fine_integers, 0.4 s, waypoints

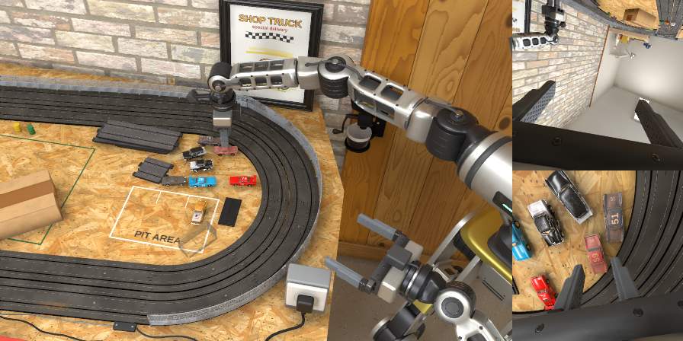R 319 -714 54, 0 0 -100, -57 -82 0, 37. L 383 -153 273, 33 -94 0, 94 33 0, 110. Camera 832 222 1083, -37 -56 -74, -83 55 0
31944,-71402,5423,-29978,9340,36,3710,38343,-15263,27269,9569,13494,-9538,11000

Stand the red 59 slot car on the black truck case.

31966,-71210,1487,-30052,9135,-15,3713,38331,-15273,27273,9554,13506,-9540,11000
